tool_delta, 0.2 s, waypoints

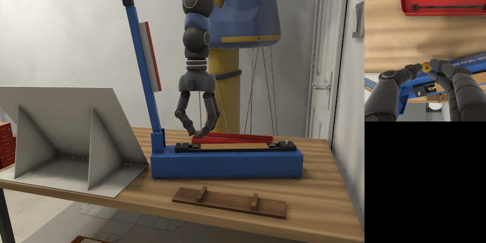R 35 253 816, -2 100 -5, 92 0 -39, 13, tips 0 -18 176, 15 19 177, -15 17 178. Base. Camera 356, -1 27 96, 100 4 0

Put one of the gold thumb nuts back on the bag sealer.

R458489474501501532487t500506497i500496499m500494498 B500500500
